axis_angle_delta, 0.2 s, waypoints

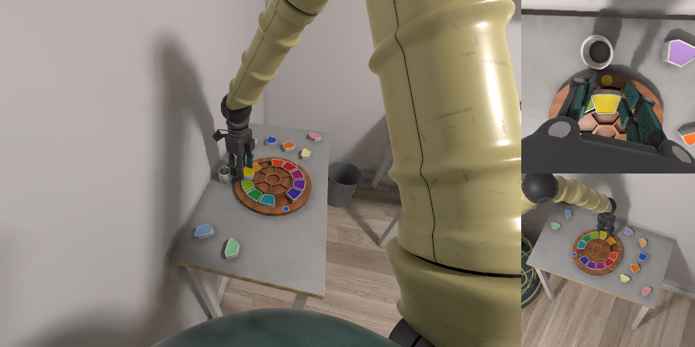R 711 -140 59, -1 0 -100, 70 -72 0, 48. Base. Camera 128 -25 609, 68 -22 -70, -30 -95 0

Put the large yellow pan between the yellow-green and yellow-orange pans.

position: 0.1 0.0 -0.9; rotation: 0.04 -0.34 -0.94 0.3; gripper: 4.1
base: 0.0 0.0 0.0
